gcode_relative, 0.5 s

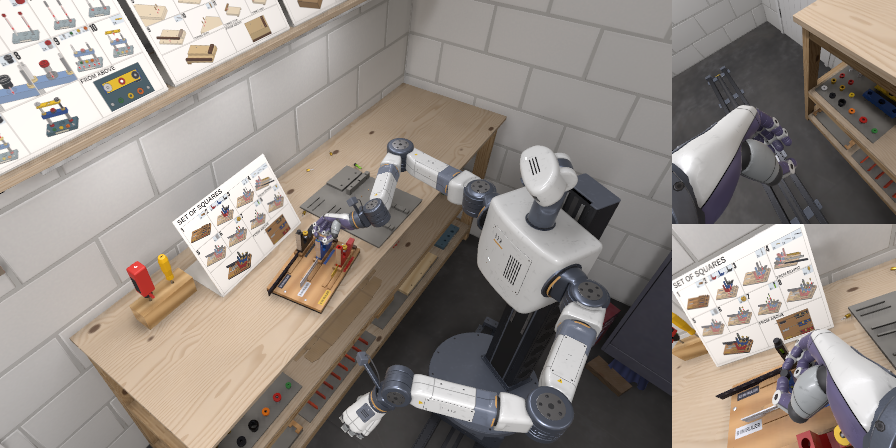R 575 -378 128, 81 19 -55, 16 -98 -11, 2, tips 17 34 106, 18 58 107, 6 43 69, -10 41 61, -21 40 55. L 690 153 28, -13 -40 -91, -94 -25 24, 18, tips 15 -31 124, 21 -64 125, 4 -63 125, -12 -64 122, -27 -66 110. Base. Camera 951 637 1253, -29 -66 -70, -91 41 -1

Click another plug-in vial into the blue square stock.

T1 G91 G1 X0.1 Y0.0 Z-2.9 A0.0 B0.0 C0.0 S0.5
T2 G91 G1 X0.0 Y0.0 Z0.0 A0.0 B0.0 C0.0 S18.3
